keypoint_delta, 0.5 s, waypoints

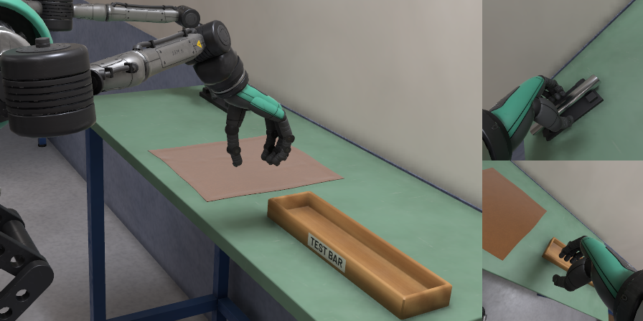R 41 437 1154, -1 100 -1, 88 1 47, 40, tips 15 19 124, 21 74 126, 4 74 125, -12 75 122, -28 77 109. L -11 540 1865, 1 100 0, -94 1 -35, 47, tips 15 -16 125, 21 -78 126, 4 -78 125, -12 -78 122, -27 -80 109. Base. Camera 1427, 2 36 93, 100 -5 0

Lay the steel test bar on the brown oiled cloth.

R500500500496500498504500502t500500500i500500500m500500500r500500500l500500500 L500500500516501506485501495t500492500i500510500m500509500r500509500l500510500
